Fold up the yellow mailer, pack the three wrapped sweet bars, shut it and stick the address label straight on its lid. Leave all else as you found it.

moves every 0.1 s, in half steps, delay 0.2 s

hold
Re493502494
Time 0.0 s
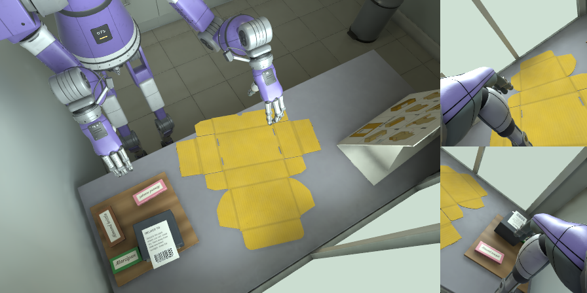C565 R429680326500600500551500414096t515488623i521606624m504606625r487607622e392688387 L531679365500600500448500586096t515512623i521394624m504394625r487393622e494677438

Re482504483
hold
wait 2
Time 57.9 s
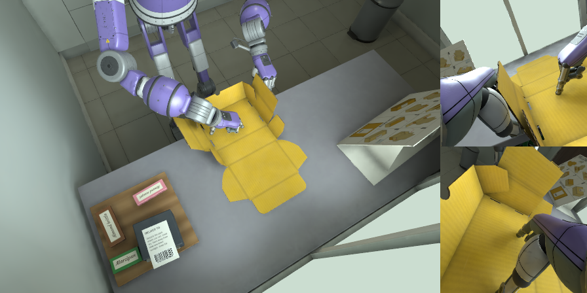C565 R507730372500600499597500525073t515486622i515606624m506543574r490540566e419671394 L537714404497594465450529582027t515482624i515423625m506457574r490460566e535690515

L465516475504530501500t500502500
L485514488502522500500t498501500i500500501
Ri501495502 L531506516500508500500i501500501
L570496543502498500500
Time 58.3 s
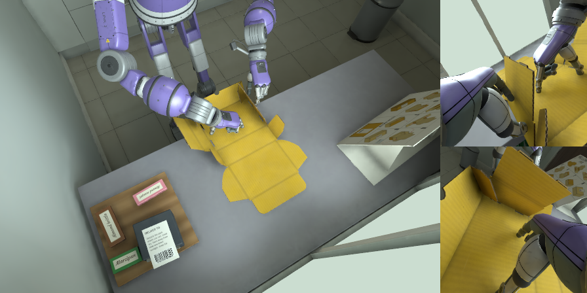C565 R507730372500600499597500525073t515486622i515606623m506543574r490540566e419671394 L530717400491596472469524592030t517484624i514421625m506457574r490460566e543686509

L587490555502494500500t499500500i501501500
L587484555504496499500
L588478558505500497500
L580462550508506494500t500495500i500506500
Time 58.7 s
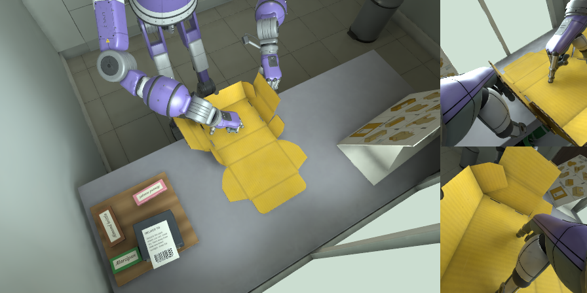C565 R507730372500600499597500525073t515486622i515606624m506543574r490540566e419671394 L544716409492596473469524592030t515484624i515422626m506457574r490460566e551679517

L565442535508514492500
Ri501495502 L553424518509524490500t500495500i500506500
L536420497509532488500t500496500
L520432472507536487500t500501500
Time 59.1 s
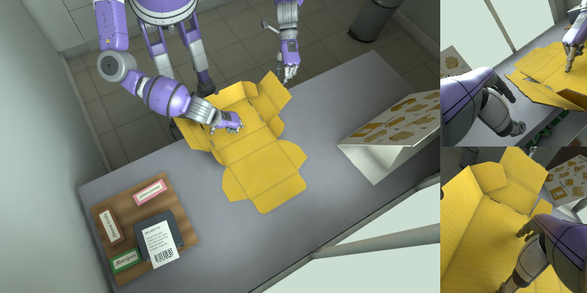C565 R508730372500600499597500525073t515486622i515606624m506543574r490540566e419671394 L559706418495597478476520595023t515480624i515428626m506457574r490460566e563662526

L505454450505536487500t500494499i500508498m500500499r500500499
L495476431505538489500t500499500i500501500m499500500r500500501
L489488416505540489500t500497499i500503499m500500499r500499500
L484496411505540489500t500500501i500497501m500500501r500500501
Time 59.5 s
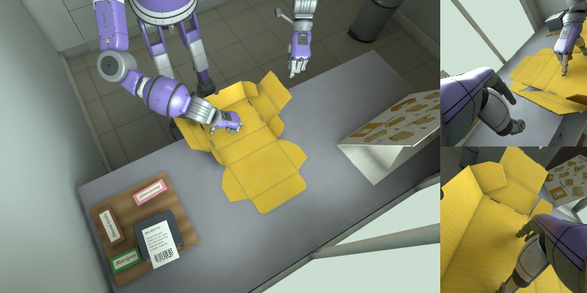C565 R508730372500600499597500525073t515486622i515606624m506543574r490540566e419671394 L562694412499599483503517599016t515477624i516433625m506457574r490460566e570652520

L484500411503538486500i499498500
L485506415501538488500
L485516422499538487500
L487530431499538487500
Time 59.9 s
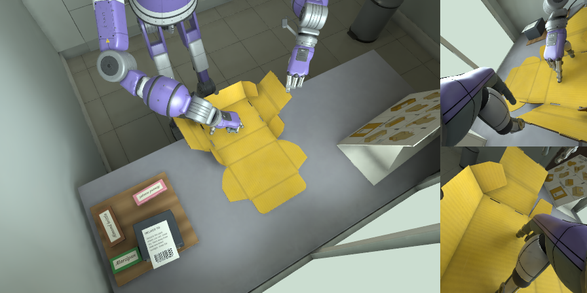C565 R508730372500600499597500525073t515486622i515606624m506543574r490540566e419671394 L559692394503599486531513594017t515476625i515431625m506457574r490460567e570658499

L489542437497538489500
L492550442495540488500
L493554447495538488500
Ri500495502 L495544457496530491500
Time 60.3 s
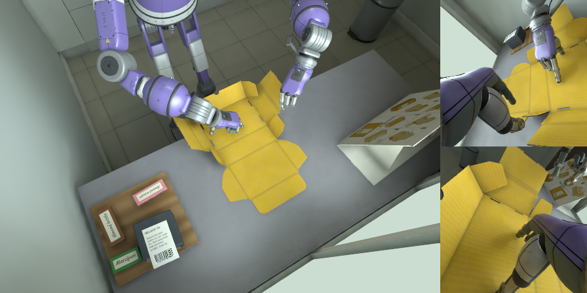C565 R508730372500600499597500525073t515486622i515606624m506543574r490540566e419671394 L556699380507598483557510581017t515476625i515431625m506457575r490460567e565660481

L496524476497516495500
hold
hold
hold
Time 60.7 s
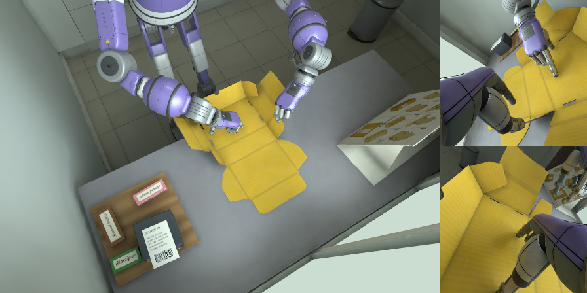C565 R508730372500600500597500525073t515486622i515606624m506543574r490540566e419671394 L555706373508597479571509570017t515476625i515431625m506457575r490460567e560662470

hold
L502504499
hold
L502504499
L503504497
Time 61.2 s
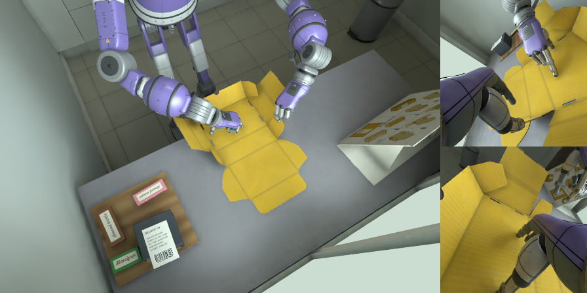C565 R508730372500600499597500525073t515486622i515606624m506543574r490540566e419671394 L555706374509597479571509570017t515476625i515431625m506457575r490460567e560662471

hold
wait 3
Rt498506501
hold
hold
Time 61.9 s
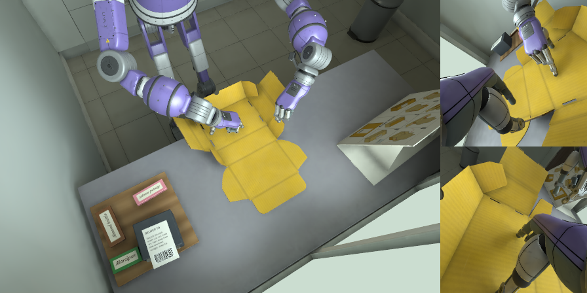C565 R507730372500600499597500525073t515486622i515606624m506543574r490540566e419671394 L555706374509597479571509570017t515476625i515431625m506457575r490460567e560662471

hold
L502520499500502500500
L503536497
L501546494502504500500
L501544494
L501544494500504500500
L503542497
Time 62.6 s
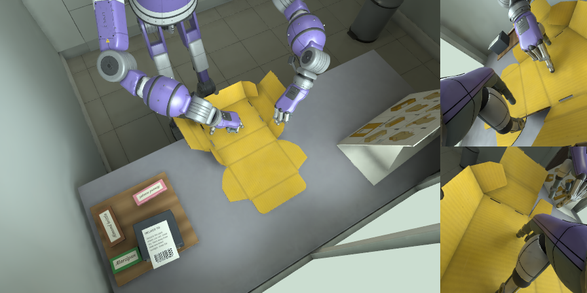C565 R507730372500600499597500525073t515486622i515606624m506543574r490540566e419671394 L555712373508597479572509569017t515476625i515431625m506457575r490460567e558663469

L501526496500502500500
hold
L501502496
hold
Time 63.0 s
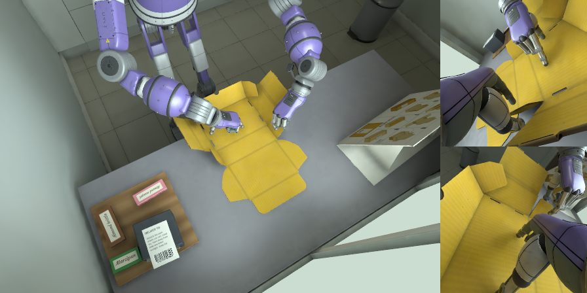C565 R507730372500600499597500525073t515486622i515606624m506543574r490540566e419671394 L555719373508597479573509568017t515476625i515431625m506457575r490460567e555665467

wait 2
Ri501494502 Lt500498499
Lt500493499i500504500
Lt500494500
Li500504500
Lt499497500i500505500
Lt499496500
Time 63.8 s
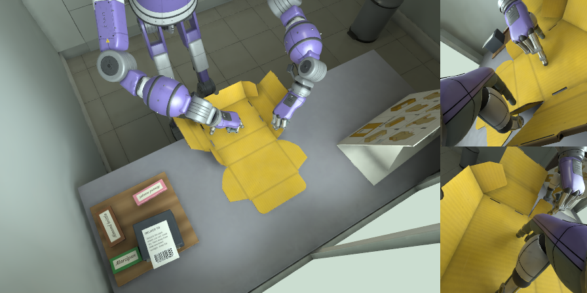C565 R508730372500600499597500525073t515486622i515606624m506543574r490540566e419671394 L555719373508597479573509567011t515471624i515433625m506457575r490460567e555665467

Ri501494501 Lt500495500i501505500
Lt500496500i500505500
Lt500495500i500505500
Ri501492503 Lt500495500i500505500
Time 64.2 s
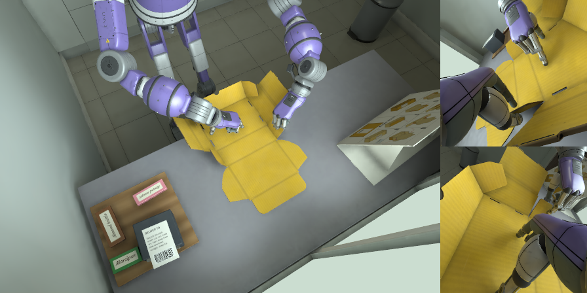C565 R508730372500600499597500525073t515486622i515606624m506543574r490540566e419671394 L555719373508597479573509567004t515467625i515438625m506457575r490460567e555665467

Ri501490503 Lt500495500i501505500
Ri501488504 Lt500495500i501505500
Ri501487503 Lt500498499i500502499
Ri501486504 Lt502485494i503515494m500500498r500500498
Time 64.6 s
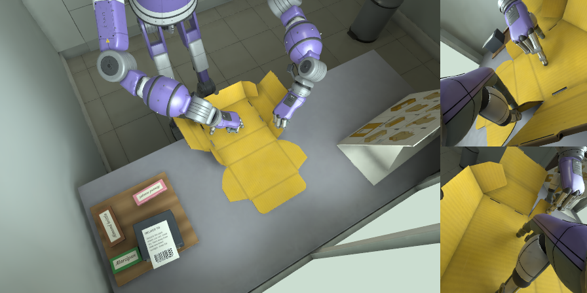C565 R508730372501600500597500525073t515486622i515606623m506543574r490540566e419671394 L555719373508597479573509567000t515462625i516444626m506457575r490460567e555665467

Lt503473487i505526486m500500497r500500497
Lt505467482i507533480m500500497r500500497
Lt504469483m500500497r500500497
Ri501487503 Lt505469483i507532481m500500497r500500497
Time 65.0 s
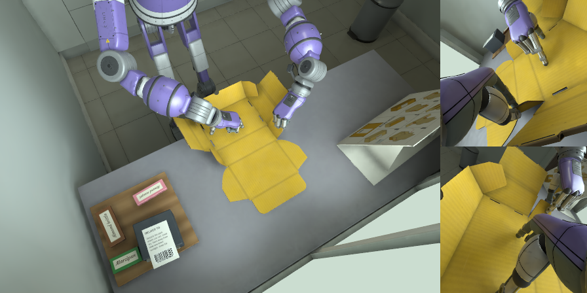C565 R508730372501600500597499525073t515486622i515605624m506543574r490540566e419671394 L555719373508597479573509567000t515459624i517445625m506457573r490460565e555665467

Li507531482m500500497r500500497
Lm500500497r500500497
hold
Lm500500497r500499497
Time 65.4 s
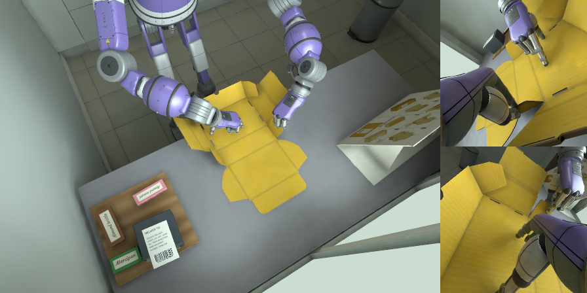C565 R508730372501600500597499525073t515486622i515604624m506543574r490540566e419671394 L555719372507597479573509567000t515458624i516446625m506456569r490460561e555665467

hold
L502500500m500500497r500499498
L492492506
L482484512m500499498r500499499
L475482516
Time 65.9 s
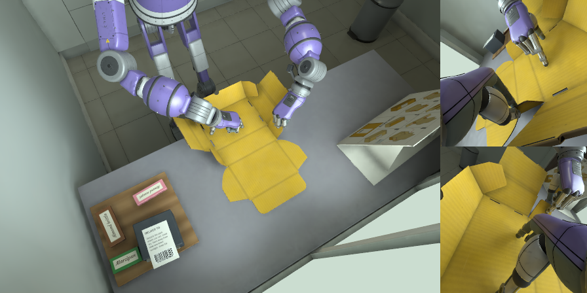C565 R508730372501600500597499525073t515486622i515604624m506543574r490540566e419671394 L555719373507597479573509567000t515458624i516446625m506456565r490459557e555665467

Ri500487503 L471482517
Rt498507501i499487503 L470484519
Ri497487503 L471486524
Ri497487503 L471490525e514500533
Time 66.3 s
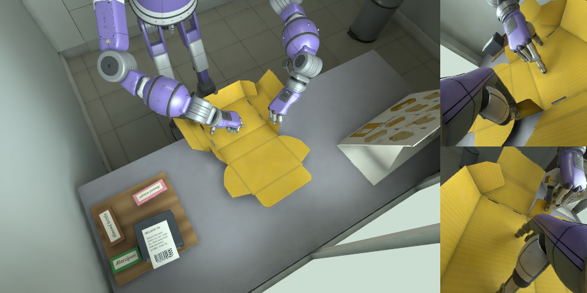C565 R508730373501600500597499525073t514486622i517604624m506543574r490540566e419671394 L551717375508597479573509567000t515457623i516446625m506455564r490458556e557667472

Rt499506501i497488502 L470494527501498502500
Ri496489502 L468502527503494505500t506471485i507532481m500500499r500499499
L469508525504490507500
Ri496490501 L468514521510486511500
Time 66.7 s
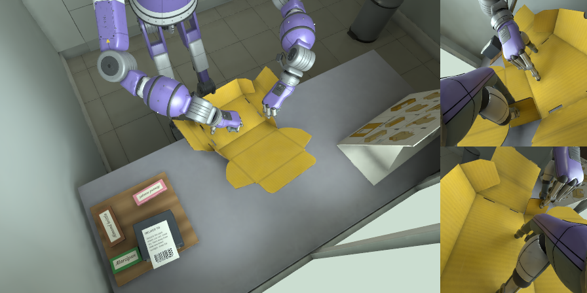C565 R508729373501600500597499526070t514488622i518602625m506543574r490540566e419671394 L546715381509597479573508568000t514457623i516446625m506455564r490458556e560667479

Rt499505501 L469522517514480516500
Ri497491501 L468526510516474519500
Rt499505501 L472530505517472521500
Ri500492502 L473534501518472525500t510473486
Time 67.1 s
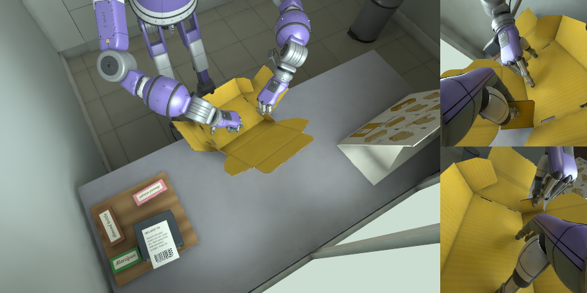C565 R508729373502600500597498526068t515488622i514600625m506543574r490540566e419671394 L540716385505598483564510576000t512456622i516445625m506455563r490457555e559669482

Rt500505501 L475538502516472525500t508472485
Rt500504501i502492502 L481540503510482517500
L488540505
Rt500503500i502492502 L492542506
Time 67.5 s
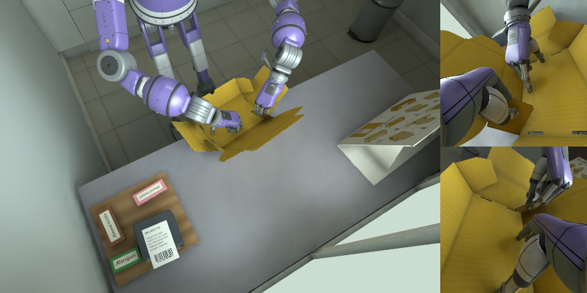C565 R508729373502600500597499525067t515489622i513599625m506543574r490540566e419671394 L536718385493600493545509589000t512456622i516444626m506455563r490457555e557672482

L496542507
Ri503492502 L498544508
L498548510
Ri503492502 L498548510508502502500
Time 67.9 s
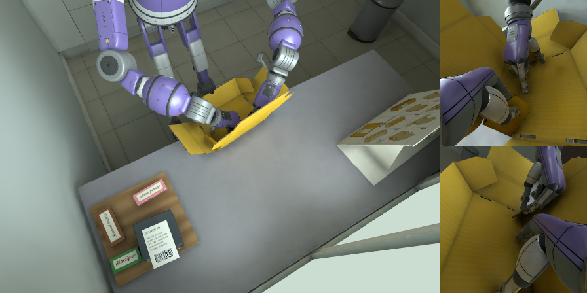C565 R508729373502600500597499525067t515489622i513599625m506543574r490540566e419671394 L534721386491599492542511590000t516455622i516443626m506455563r490457555e556673483

Ri503492502
R496526501501498504500
Ri504492502
Rt500503501
hold
Ri504492502
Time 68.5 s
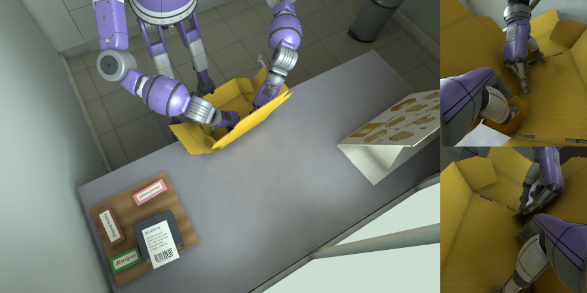C565 R508729372502600499597498525067t515489622i514599625m506543574r490540566e419671394 L534721386491599491542512590000t516454622i516443626m506455562r490457554e556674484

R494526500i505492502
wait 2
R496508501
R496484501
R498450500t500502501
R501416496t500498501i500502500
R495406497502502500500t500496500i497511497e478462474
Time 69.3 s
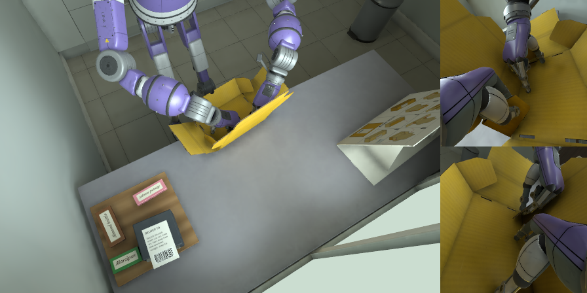C565 R507728373500600500597500525062t515491623i518594627m506543574r490540566e418671394 L534721386491599490542513590000t516454622i516443626m506455562r490457554e556674484

R486410497502506499500i496512497
R464428495504514499500i497509498
R443450496507524496500 L499546510
R423470495510530494500
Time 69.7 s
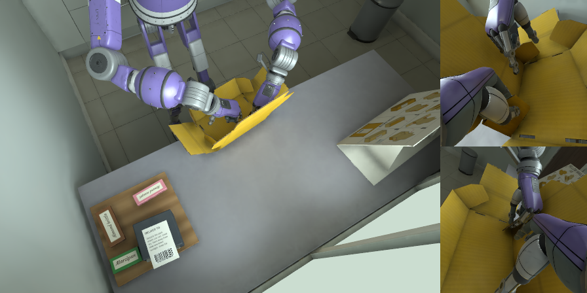C565 R505710373501600500597499524069t515488623i516602625m506543574r490540566e414664389 L534721386491599491542512590000t516454622i516443626m506455562r490457554e556674484

R413476494510534494500
R409480493512536495500
R411484494512536493500
R415486493510538492500
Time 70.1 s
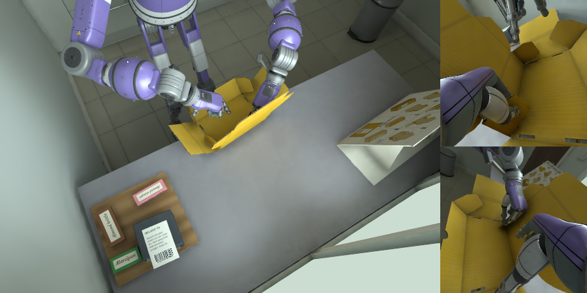C565 R490701373505600504600495503071t515488623i515604624m506543574r490540566e395661391 L534721386491599491542512590000t516454622i516443626m506455562r490457554e556674484

R417488493510538492500
R430492490510536494500
R444498486508536494500 L499546510
R457504481506536493500
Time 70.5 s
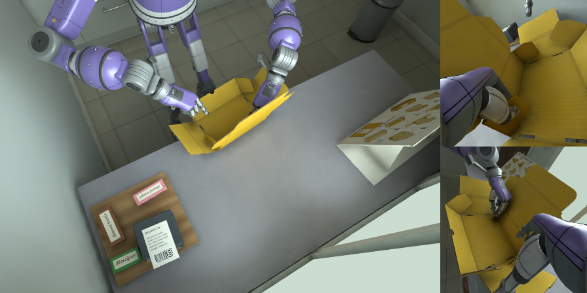C565 R472697373513599508596490476071t515488623i515604624m506543574r490540566e374655399 L534721386491599491542512590000t516454622i516443626m506455562r490457554e556674484

R464508478506538493500
R468508479504538493500
R470510480504538493500
R470510480504538491500
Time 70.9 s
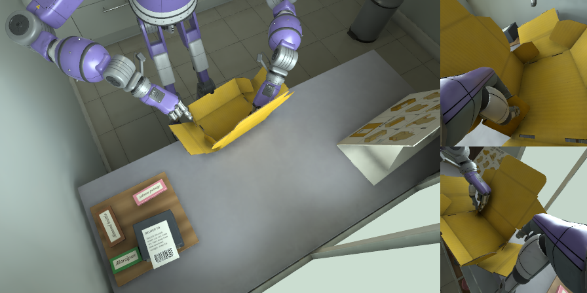C565 R462696370520598509586487451071t515488623i515604624m506543574r490540566e363648405 L534721386491599491542512590000t516454622i516443626m506455562r490457554e556674484

R471510478506538491500
R470508480506538493500
R471508478504540493500 L499546510
R472510480504540493500e486488513
